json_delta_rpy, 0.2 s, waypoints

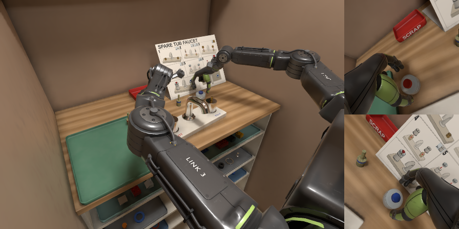R 646 -358 60, -1 0 -100, 99 11 -1, 68, tips 15 5 124, 23 88 126, 6 89 126, -10 40 66, -22 39 59. L 662 -44 66, -1 0 -100, -100 10 2, 68, tips 15 -5 124, 24 -88 126, 6 -89 125, -10 -40 66, -21 -39 59. Base. Camera 111 354 505, 60 -56 -57, -69 -72 -1

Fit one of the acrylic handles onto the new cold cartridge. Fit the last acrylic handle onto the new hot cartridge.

{"right": {"position": {"x": 0.2, "y": -0.8, "z": -3.5}, "thumb": {"thumb_x": 0.1, "thumb_y": -0.3, "thumb_z": -0.1}, "index": {"index_x": 0.0, "index_y": 0.5, "index_z": -0.1}, "middle": {"middle_x": 0.0, "middle_y": 0.7, "middle_z": 0.0}, "ring": {"ring_x": 0.0, "ring_y": 0.2, "ring_z": -0.2}, "little": {"little_x": 0.2, "little_y": 0.0, "little_z": 0.0}}, "left": {"position": {"x": 0.0, "y": 1.4, "z": -3.2}, "grip": 0.72, "thumb": {"thumb_x": 0.4, "thumb_y": 0.3, "thumb_z": 0.0}, "ring": {"ring_x": -0.1, "ring_y": 0.0, "ring_z": -0.8}, "little": {"little_x": -0.4, "little_y": -0.6, "little_z": -0.3}}}
